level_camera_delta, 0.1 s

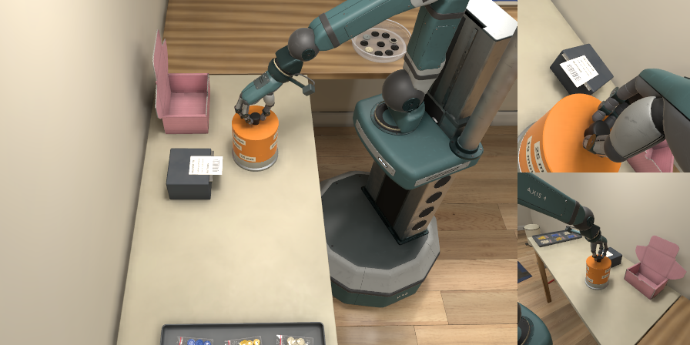R 4 947 884, -2 100 3, -97 -1 -25, 20, tips 17 29 124, 22 63 125, 4 65 125. Base. Camera 1904, 1 80 60, 100 -1 0

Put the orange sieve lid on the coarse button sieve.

R501500500500500500506t500496500i500504500m500504500 B500500500
